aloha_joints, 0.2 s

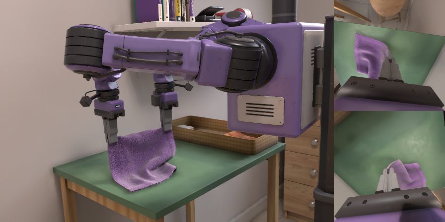R joints 113 17 61 101 -49 -78 30, 454 -19 903, 1 0 -100, -91 41 -1, 4. L joints 103 43 70 99 -55 -93 -19, 518 180 903, 0 0 -100, 98 -18 0, 4. Torso joints 722. Base. Camera -240 883 1185, 59 -78 -20, -80 -60 -5
[1.795, 0.757, 1.224, 1.727, -0.956, -1.620, -0.340, 0.04, 1.981, 0.304, 1.067, 1.758, -0.847, -1.363, 0.522, 0.04, 0.722, 0.000, 0.000, 0.000]

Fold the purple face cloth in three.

[1.951, 0.854, 1.219, 1.930, -0.824, -1.726, -0.183, 0.02, 2.103, 0.369, 1.133, 1.896, -0.734, -1.458, 0.505, 0.02, 0.722, 0.000, 0.000, 0.000]
